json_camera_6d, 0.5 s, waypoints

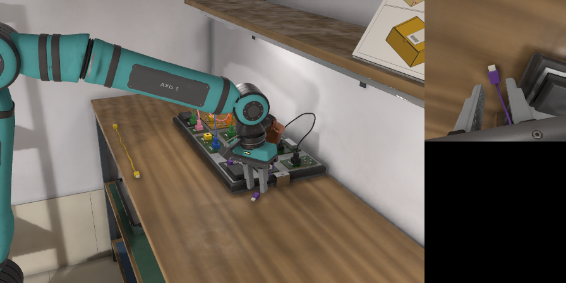R 114 111 1157, 14 88 45, -77 -19 61, 30. Base. Camera 616, -1 -91 -41
{"arm": {"position": [0.114, 0.111, 1.157], "rotation": [-0.623, 0.429, -0.654, -0.770, -0.189, 0.610], "gripper": 0.030}, "base": [0.000, 0.000, 0.000]}

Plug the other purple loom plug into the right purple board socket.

{"arm": {"position": [0.116, 0.127, 1.164], "rotation": [-0.618, 0.437, -0.654, -0.772, -0.178, 0.611], "gripper": 0.030}, "base": [0.000, 0.000, 0.000]}
